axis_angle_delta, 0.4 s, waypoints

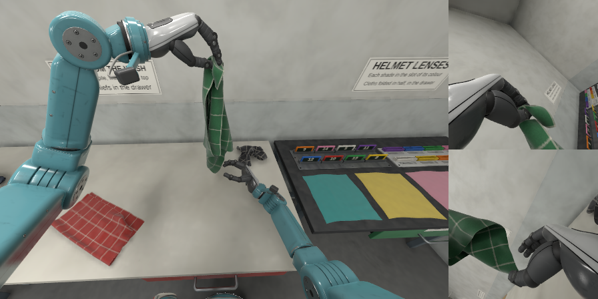R 521 -11 1027, 0 95 31, 100 0 0, 40, tips 15 19 124, 21 74 125, 4 74 125. L 500 22 1411, 39 -63 -67, -34 58 -74, 0, tips 12 -44 122, 19 -54 125, 3 -55 125. Base. Head 0 42. Camera 115 0 1501, 74 0 -67, 0 -100 0

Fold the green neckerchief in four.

right position: -0.1 3.3 -0.1; rotation: -0.84 0.49 -0.23 0.2; gripper: 3.8; thumb: 0.0 0.2 0.0; index: 0.0 0.0 0.0; middle: 0.0 0.0 0.0
left position: 0.0 0.0 0.0; thumb: 0.6 -2.3 -1.1; index: 0.1 1.9 -0.9; middle: 0.1 0.9 -0.4
base: 0.0 0.0 0.0
head: 0.0 0.2
